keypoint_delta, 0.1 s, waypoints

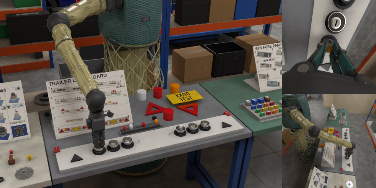R -195 982 1292, 0 100 0, 35 0 -94, 16. Base. Camera 1058, 0 49 87, 100 -1 0

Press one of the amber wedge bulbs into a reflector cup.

R501517501502499490496499507 B500500500
